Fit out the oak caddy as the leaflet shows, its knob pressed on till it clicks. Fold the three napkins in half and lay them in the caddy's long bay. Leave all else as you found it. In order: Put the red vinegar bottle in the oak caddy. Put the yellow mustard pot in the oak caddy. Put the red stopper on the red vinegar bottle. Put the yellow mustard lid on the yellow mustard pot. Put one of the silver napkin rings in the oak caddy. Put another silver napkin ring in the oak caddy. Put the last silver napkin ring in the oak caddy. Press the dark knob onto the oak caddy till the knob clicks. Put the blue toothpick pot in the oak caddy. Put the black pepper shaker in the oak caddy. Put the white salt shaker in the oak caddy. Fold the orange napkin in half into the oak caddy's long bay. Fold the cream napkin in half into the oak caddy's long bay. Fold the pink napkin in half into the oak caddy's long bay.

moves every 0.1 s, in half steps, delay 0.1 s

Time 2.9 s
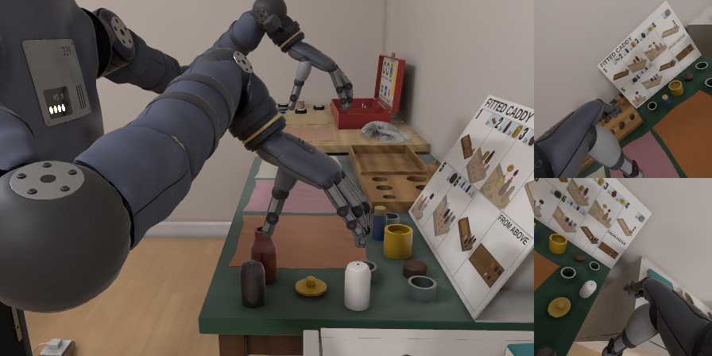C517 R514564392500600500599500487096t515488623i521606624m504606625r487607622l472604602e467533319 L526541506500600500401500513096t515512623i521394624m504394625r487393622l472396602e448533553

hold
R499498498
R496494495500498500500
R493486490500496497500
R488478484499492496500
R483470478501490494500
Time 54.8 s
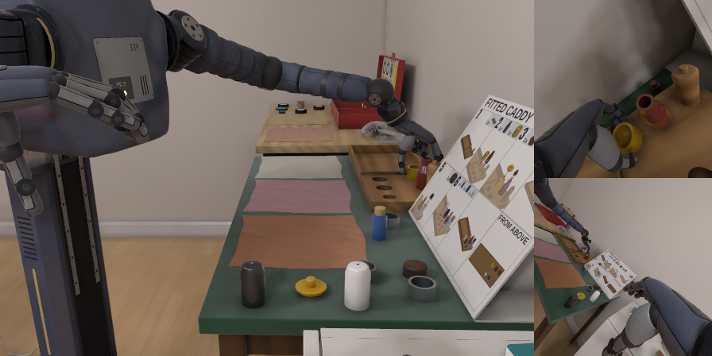C517 R456532361543587525575450544096t515488623i521606624m504606625r487607622l472604602e344504359 L594589544500600500400500504057t514491624i524420625m507418625r490458557l478459551e498529582

Lr500502504l500501503
Lm499499500r500501505l500499504
Lt501499500l501501504
Ll501501504
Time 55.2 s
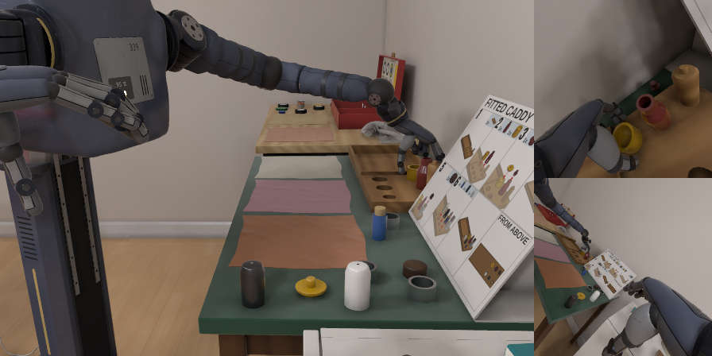C517 R456532361543587525575450544096t515488623i521606624m504606625r487607622l472604602e344504359 L594589544500600500400500504065t514494624i524414625m506413625r490460563l478460556e498529582

Lr500500502
hold
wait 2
L500496500
L500492500
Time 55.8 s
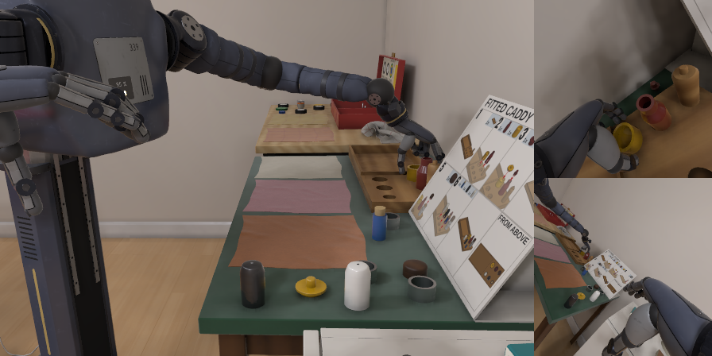C517 R456532361543587525575450544096t515488623i521606624m504606625r487607622l472604602e344504359 L594589544500600500400500504065t515493624i524414625m506413625r490460566l479461559e498529582

L500482500
L500470500
L500462500
L500460500
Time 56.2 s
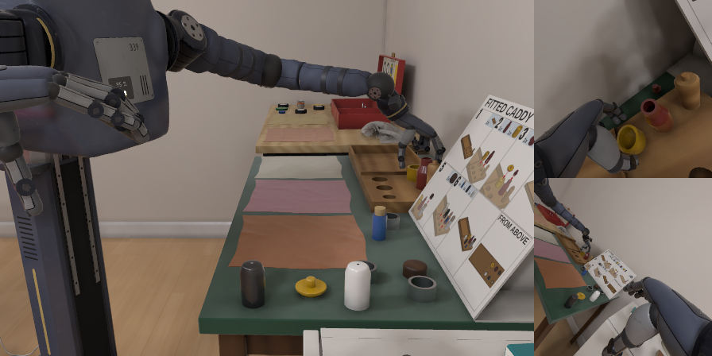C517 R456532361543587525575450544096t515488623i521606624m504606625r487607622l472604602e344504359 L594584544500600500400500504065t515493624i524414625m506413625r490460566l479461559e498528582

L500466500
L500476500
L500488500
hold
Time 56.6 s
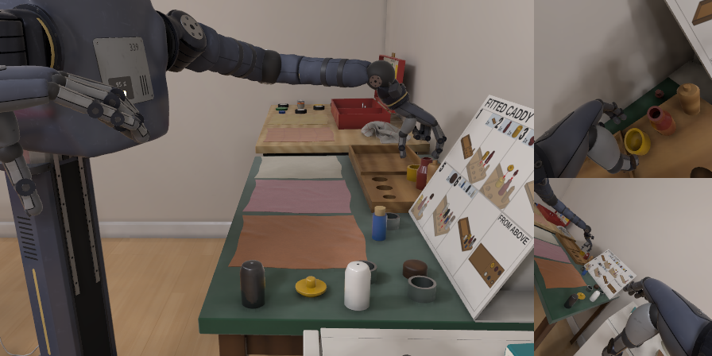C517 R456532361543587525575450544096t515488623i521606624m504606625r487607622l472604602e344504359 L594578544500600500400500504065t515493624i524414625m506413625r490460566l479461559e498525583

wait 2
L500496497t500491500i500509500m500508500
L502490496t500488500i500512500m500512500
L507480492500500497500t500488500i500512500m500512500
L510474487499500496500t500490500i500511500m500512500
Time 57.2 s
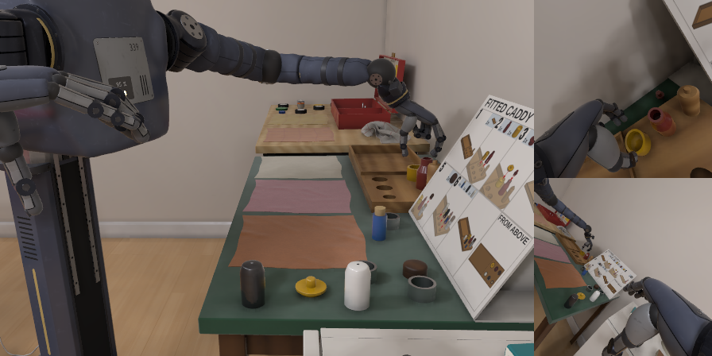C517 R456532361543587525575450544096t515488623i521606624m504606625r487607622l472604602e344504359 L594577544500600500400500504051t515486624i524421625m506420625r490460566l479461559e498525583

L512468483499500496500t500491500i500505500m500505500
L515464479501500494500t500498500i500505500m500505500
L519468471501500494500t500497500m500503500
L521478465499500496500
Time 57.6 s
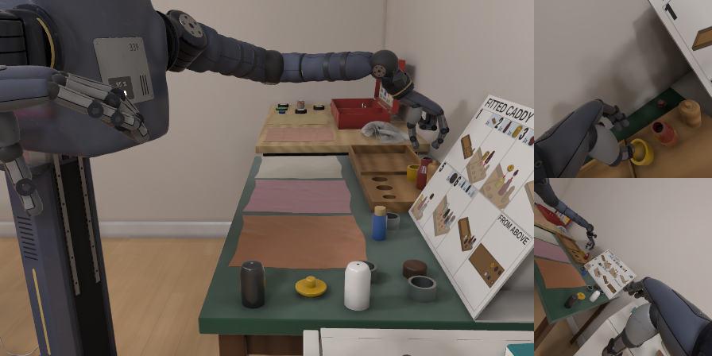C517 R456532361543587525575450544096t515488623i521606624m504606625r487607622l472604602e344504359 L597570541503600500400503504031t515476625i524431625m506430625r490460566l479461559e500526581

L521488462499500496500t500492498i499504499m500504499r500499498l500499498
L522496459t500498500i500501500m500501500r500499500l500499500
L521500457500500497500i500499500m500499500l500500501
L521500457499500496500r500500501
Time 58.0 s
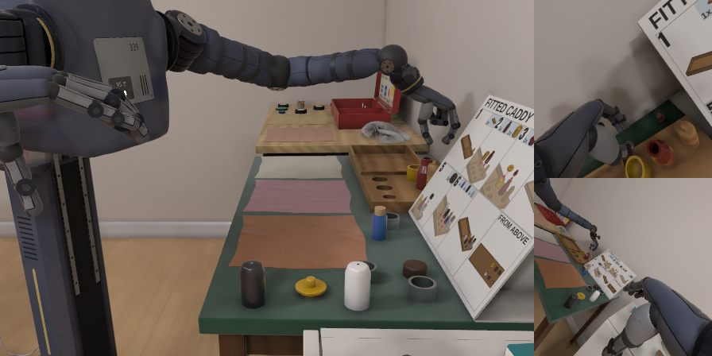C517 R456532361543587525575450544096t515488623i521606624m504606625r487607622l472604602e344504359 L601567533506600500400506504022t515471624i523435625m506434625r490459565l479460558e505529575

L521500457t500501500i500499500
L521502457500500497500
L520510460502500496500
L520520463
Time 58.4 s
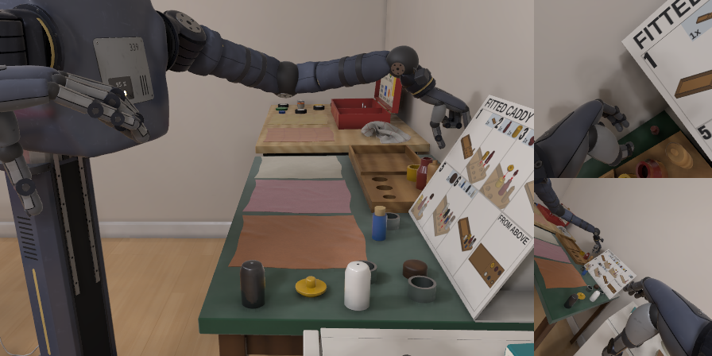C517 R456532361543587525575450544096t515488623i521606624m504606625r487607622l472604602e344504359 L606567523508600499400508504026t515473624i524433625m506432625r490459566l479461560e510533568

L520530470499500498500
L518538477
L514542485
L512544489
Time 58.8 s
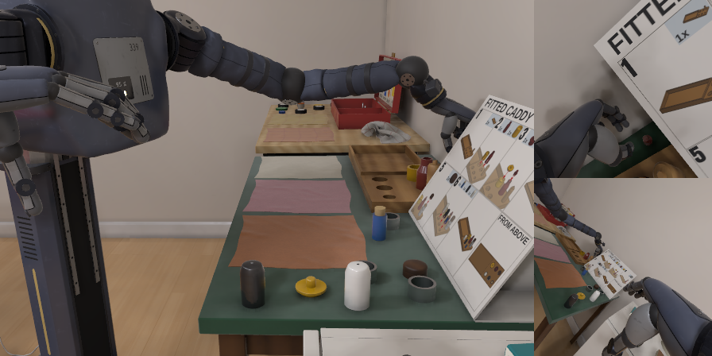C517 R456532360543587525575450544096t515488623i521606624m504606625r487607622l472604602e344504359 L611573517510600499401510504026t515473624i524433625m506432625r490459566l479461560e514537561

L511546494
L509546496
L506542498
L503536498
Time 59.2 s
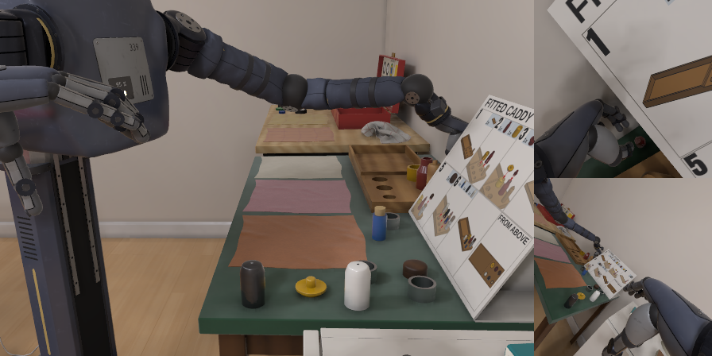C517 R456532360543587525575450544096t515488623i521606624m504606625r487607622l472604602e344504359 L613583515510600499401510504026t515473624i524433625m506432625r490459566l479461560e514540557

L503524500
L502512499
L500506500
hold
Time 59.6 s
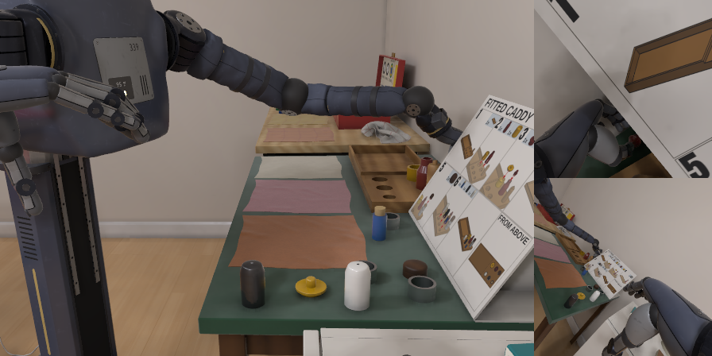C517 R456532361543587525575450544096t515488623i521606624m504606625r487607622l472604602e344504359 L614589515510600499401510504026t515473624i524433625m506432625r490459566l479461560e514542556

hold
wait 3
L500502500
L500504500
L500506500
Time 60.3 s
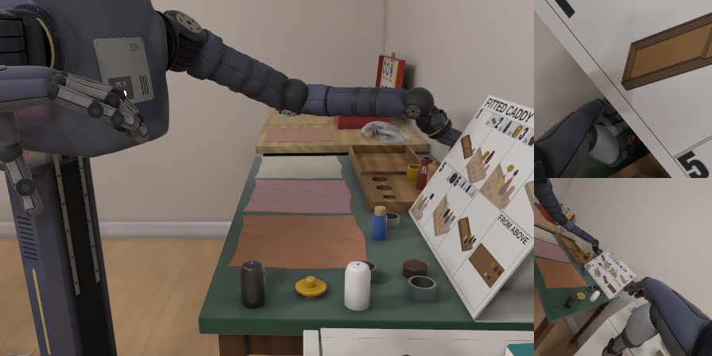C517 R456532361543587525575450544096t515488623i521606624m504606625r487607622l472604602e344504359 L614589515510600499401510504026t515473624i524433625m506432625r490459566l479461560e514543556

L501508502
L501510502500502497500
L501512502
L500512503
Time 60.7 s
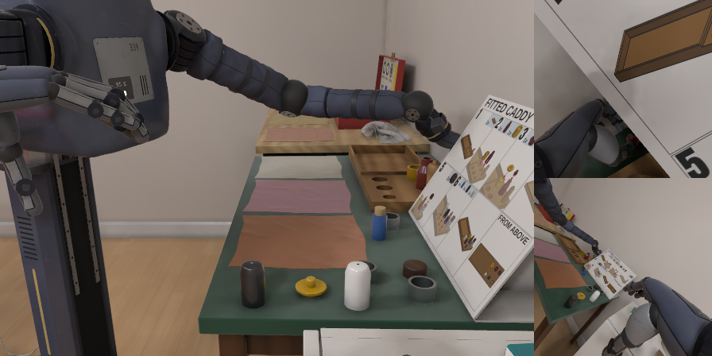C517 R456532360543587525575450544096t515488623i521606624m504606625r487607622l472604602e344504359 L614591515511599499401511505026t515473624i524433625m506432625r490459566l479461560e514543555

L500512500
L500512500e503496500
L500510500e503496500
L501508502
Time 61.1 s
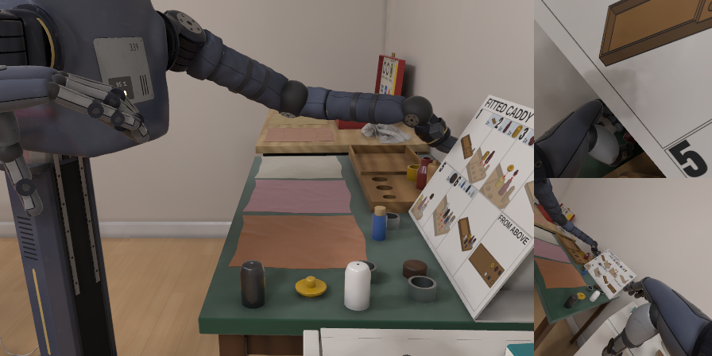C517 R456532360543587525575450544096t515488623i521606624m504606625r487607622l472604602e344504359 L614594515511599500401511505026t515473624i524433625m506432625r490459566l479461560e514544555

L500508500
L500506500
hold
hold
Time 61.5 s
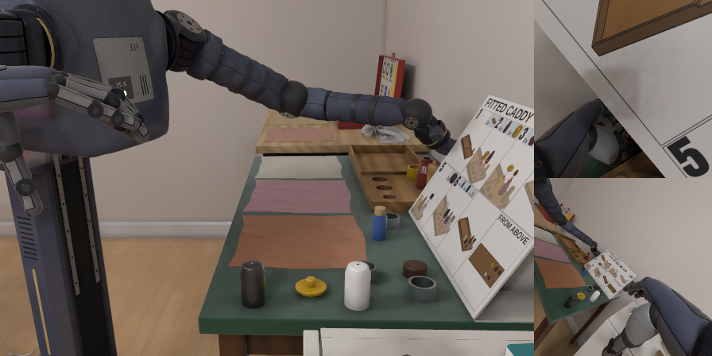C517 R456532361543587525575450544096t515488623i521606624m504606625r487607622l472604602e344504359 L614595515511599500401511505026t515473624i524433625m506432625r490459566l479461560e513544555

L500500500
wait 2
Lt500495500i500504500m500505500
hold
Li500504500m500505500
Lt500496500i500504500m500505500
Li500504500m500505500
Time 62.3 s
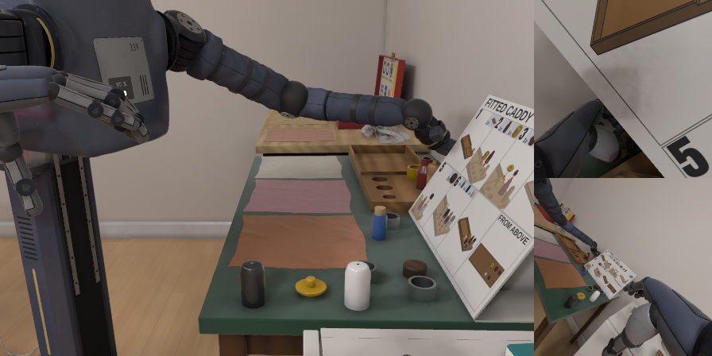C517 R456532360543587525575450544096t515488623i521606624m504606625r487607622l472604602e344504359 L614595515511599500401511505017t515469624i524436625m506437625r490459566l479461560e513544555

Lt500496500i500505500m500505500
Lt500496500i500505500m500505500
Lt500501500i500505500m501500500
Li500505500
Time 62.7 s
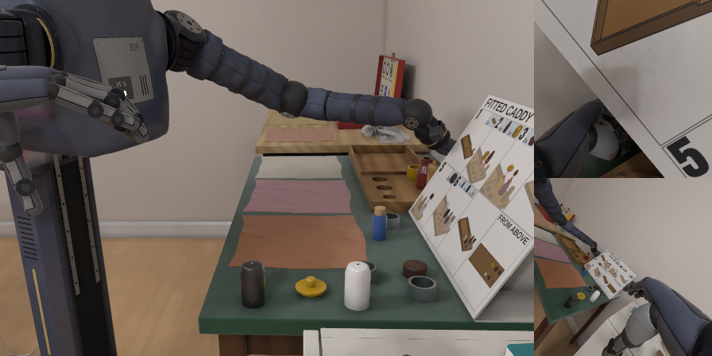C517 R456532360543587525575450544096t515488623i521606624m504606625r487607622l472604602e344504359 L614595515511599500401511505010t515466625i524442625m506442626r490459566l479461560e513544555

Lt500495499i500501500m500503499
Lt501489497i499501499m499505498r500500498l500500498
Lt501491498r500500497l501500497
Lt500492498i499503499
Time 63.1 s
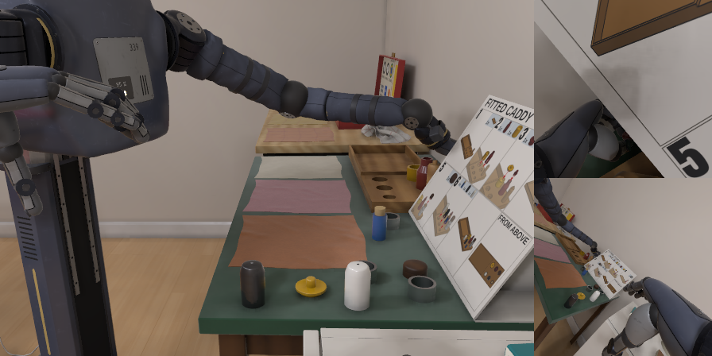C517 R456532360543587525575450544096t515488623i521606624m504606625r487607622l472604602e344504359 L614595515511599500401511505009t515466625i524443626m506442626r490459566l479461560e513544555

Lr500500497l501499497
Lr500500497
Ll500500498
Lr500500497l500500498
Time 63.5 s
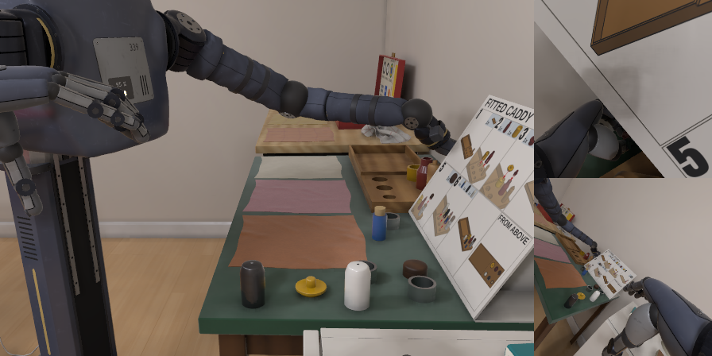C517 R456532360543587525575450544096t515488623i521606624m504606625r487607622l472604602e344504359 L614595515511599500401511505008t515466624i524443626m506442626r490459562l479460556e513544555

L500498500
L500494500
L500486500r499499499l500499499
L500474500
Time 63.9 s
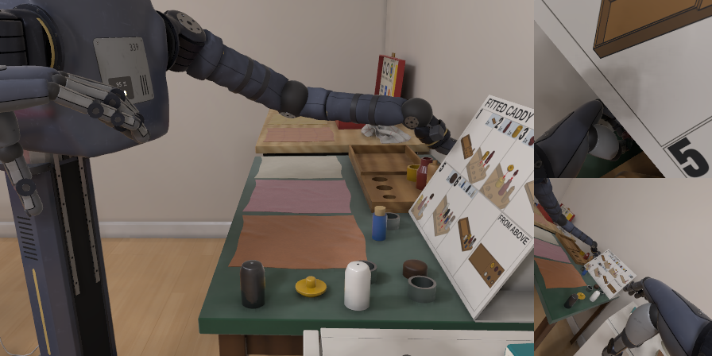C517 R456532361543587525575450544096t515488623i521606624m504606625r487607622l472604602e344504359 L614594515511599500401511505008t515466625i524443626m506442626r490460559l479460554e514544555

L500464500
L500454500r500499499l500500499
L500444500
L500440500
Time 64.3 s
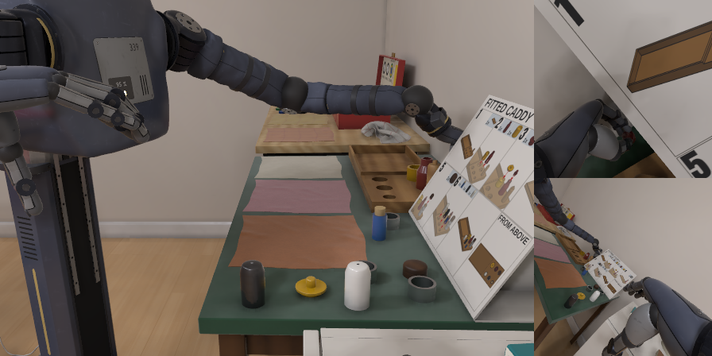C517 R456532361543587525575450544096t515488623i521606624m504606625r487607622l472604602e344504359 L614586515511599499401511505008t515466625i524443626m506442626r490458558l478459553e514542557

L500440500
L500440500
L498442501
L489444506
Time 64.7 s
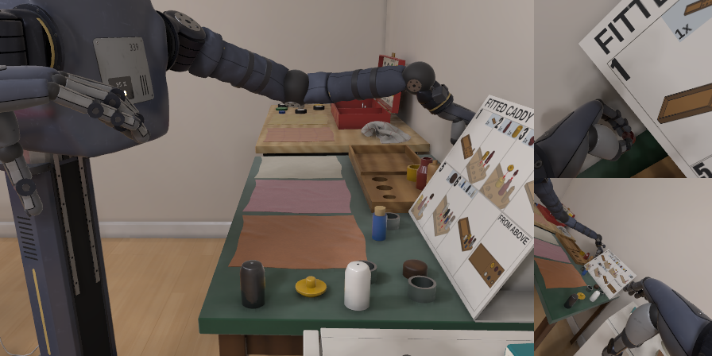C517 R456532360543587525575450544096t515488623i521606624m504606625r487607622l472604602e344504359 L614573515511599500401511505008t515466625i524443626m506442626r490458558l478459552e515537558

L478452511
L464470519
L453486525
L449496528t499492497i499504498
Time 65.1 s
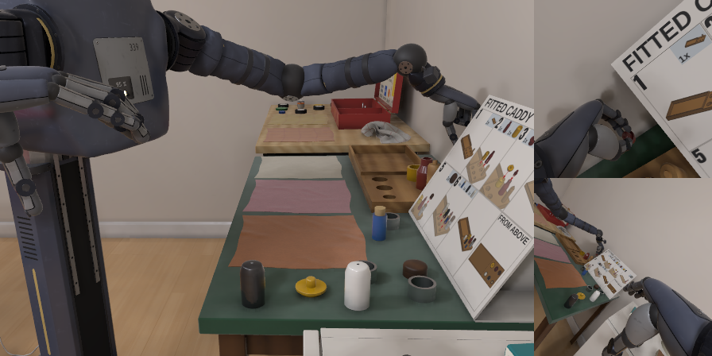C517 R456532360543587525575450544096t515488623i521606624m504606625r487607622l472604602e344504359 L608565518511599500401511505008t515466625i524443626m506442626r490458558l478459552e514534563

L449500528t499491497m500505498r500499499l500499499
L449502528t500490497i499504498e465476551
L453502525r500499499e467470547
L464508519
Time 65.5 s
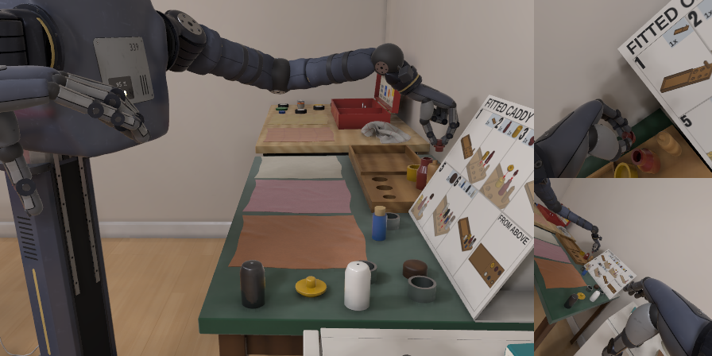C517 R456532361543587525575450544096t515488623i521606624m504606625r487607622l472604602e344504359 L597564524512599500401512505008t515465624i523444625m506442626r490457557l478458551e506531575

L476514511t500493498i500503499m500504498r500500499
L489516506
L498512501r499500500
Lr500500501l501500501
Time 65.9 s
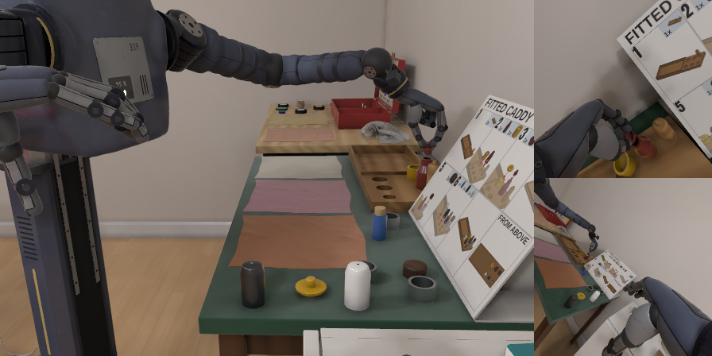C517 R456532361543587525575450544096t515488623i521606624m504606625r487607622l472604602e344504359 L593567526511599500401511505008t515465624i524444625m506442625r490457556l478458551e501527580

L500502500
hold
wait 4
L498502501
L498504501
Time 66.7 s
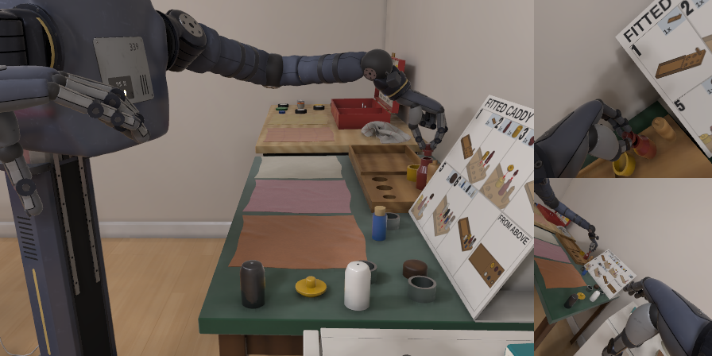C517 R456532361543587525575450544096t515488623i521606624m504606625r487607622l472604602e344504359 L593568526511599500401511505008t515465624i524444625m506442625r490457557l479458552e501528580

L498506501
L498508501
L498508501
L500508500
